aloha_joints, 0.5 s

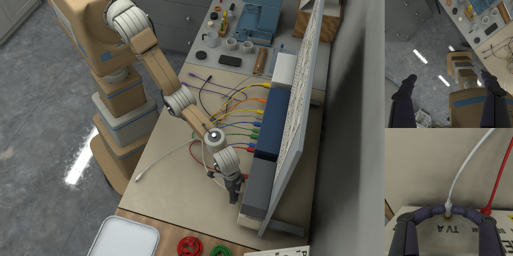R joints 11 32 89 61 11 -82 -140, 96 -772 40, 15 -18 -97, 78 62 0, 7, tips 0 -13 129, 0 10 130. L joints 161 -3 -146 73 -83 81 -140, 358 198 557, 0 0 -100, 0 -100 0, 126, tips 0 75 146, 0 -74 147. Torso joints 580. Base. Camera -298 -1099 1177, 31 48 -82, 82 -57 -3
[2.803, -0.048, -2.555, 1.273, -1.453, 1.420, -2.450, 1.00, 0.000, 0.075, 0.146, 0.000, -0.074, 0.147, 0.197, 0.561, 1.553, 1.057, 0.195, -1.430, -2.439, 0.05, 0.000, -0.013, 0.129, 0.000, 0.010, 0.130, 0.580, 0.000, 0.000, 0.000]

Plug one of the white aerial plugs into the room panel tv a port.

[2.799, -0.057, -2.562, 1.265, -1.448, 1.427, -2.450, 1.00, 0.000, 0.075, 0.146, 0.000, -0.074, 0.147, 0.203, 0.581, 1.544, 1.022, 0.193, -1.413, -2.430, 0.00, 0.000, 0.002, 0.119, 0.000, -0.014, 0.112, 0.580, 0.000, 0.000, 0.000]
